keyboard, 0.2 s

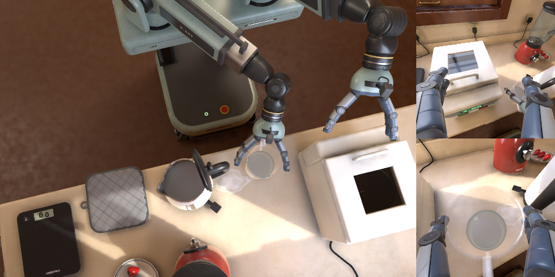R 160 1094 151, -12 61 -78, -99 0 14, 126, tips 0 -75 146, 12 74 147, -12 74 147. L 358 847 198, -7 58 -82, -100 0 8, 126, tips 0 75 145, 12 -74 147, -12 -74 147. Camera 1192, 0 98 20, 100 0 0

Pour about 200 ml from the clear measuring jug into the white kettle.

R> a1 s1 thumb 0 6 0 index 0 -6 0 middle 0 -6 0
